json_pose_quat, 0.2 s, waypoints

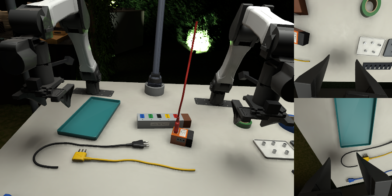R 396 -296 118, 0 2 -100, -1 100 2, 75. L 396 297 113, -2 2 -100, 4 100 1, 75. Camera 914 16 423, -89 -5 -45, -8 100 5
{"right": {"position": [0.396, -0.296, 0.118], "rotation": [0.001, 0.003, -1.000, -0.010], "gripper": 0.075}, "left": {"position": [0.396, 0.297, 0.113], "rotation": [0.012, -0.018, -1.000, -0.007], "gripper": 0.075}}

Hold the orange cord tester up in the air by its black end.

{"right": {"position": [0.395, -0.293, 0.119], "rotation": [-0.001, 0.015, -1.000, -0.018]}, "left": {"position": [0.397, 0.297, 0.111], "rotation": [0.010, -0.031, -0.999, -0.004]}}
